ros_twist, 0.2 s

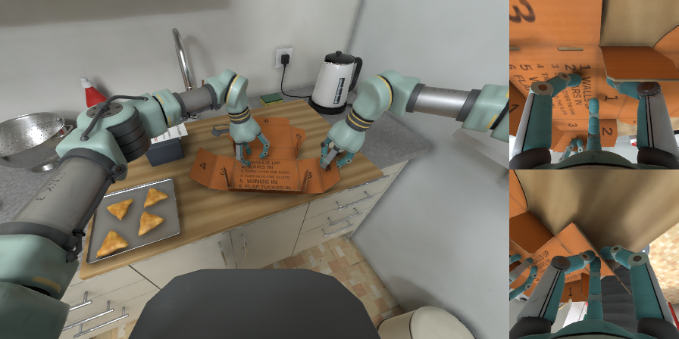R 544 -217 81, 4 26 -96, -93 -34 -13, 6, tips 0 -7 146, 17 10 145, -4 5 147. L 608 4 52, -1 -21 -98, 89 45 -10, 44, tips 0 30 146, 26 -15 146, -26 -15 147. Base. Head 0 47. Camera 103 -3 527, 68 0 -73, 0 -100 0

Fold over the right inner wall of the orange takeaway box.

right_twist: {linear: {x: 0.006, y: 0.097, z: 0.066}, angular: {x: -0.97, y: 0.17, z: 0.00}}
right_gripper: {position: 0.000}
right_thumb: {thumb_x: 0.000, thumb_y: 0.000, thumb_z: 0.000}
right_index: {index_x: 0.000, index_y: 0.000, index_z: 0.000}
right_middle: {middle_x: 0.000, middle_y: 0.000, middle_z: 0.000}
left_twist: {linear: {x: 0.000, y: 0.000, z: 0.000}, angular: {x: 0.00, y: 0.00, z: 0.00}}
left_gripper: {position: 0.048}
left_thumb: {thumb_x: 0.000, thumb_y: 0.000, thumb_z: 0.000}
left_index: {index_x: 0.000, index_y: 0.000, index_z: 0.000}
left_middle: {middle_x: 0.000, middle_y: 0.000, middle_z: 0.000}
cmd_vel: {linear: {x: 0.000, y: 0.000}, angular: {z: 0.00}}
head: {pan: 0.00, tilt: 0.00}
